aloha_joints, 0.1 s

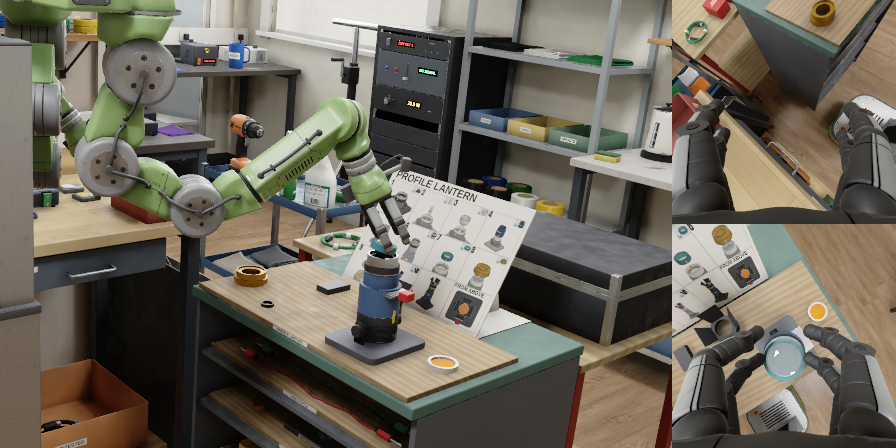R joints 23 -18 69 77 133 124 -127, 521 -401 238, 41 -24 -88, -51 -86 0, 42, tips 18 -29 147, 18 29 147, -18 31 147, -18 -31 147. L joints 62 -47 73 90 109 -154 58, 341 347 201, 52 -37 -77, -76 -62 -22, 126, tips 18 74 147, 18 -74 147, -18 -74 147, -18 74 147. Torso joints 833. Base. Camera -702 -1548 744, 66 70 -28, 74 -66 8
[1.085, -0.813, 1.278, 1.574, 1.902, -2.681, 1.005, 1.00, 0.018, 0.074, 0.147, 0.018, -0.074, 0.147, -0.018, -0.074, 0.147, -0.018, 0.074, 0.147, 0.400, -0.307, 1.197, 1.344, 2.320, 2.167, -2.221, 0.34, 0.018, -0.029, 0.147, 0.018, 0.029, 0.147, -0.018, 0.031, 0.147, -0.018, -0.031, 0.147, 0.833, 0.000, 0.000, 0.000]

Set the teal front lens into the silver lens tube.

[1.088, -0.816, 1.281, 1.573, 1.905, -2.684, 1.004, 1.00, 0.018, 0.074, 0.147, 0.018, -0.074, 0.147, -0.018, -0.074, 0.147, -0.018, 0.074, 0.147, 0.403, -0.295, 1.181, 1.333, 2.332, 2.156, -2.213, 0.34, 0.018, -0.029, 0.147, 0.018, 0.030, 0.147, -0.018, 0.016, 0.143, -0.018, -0.015, 0.143, 0.833, 0.000, 0.000, 0.000]
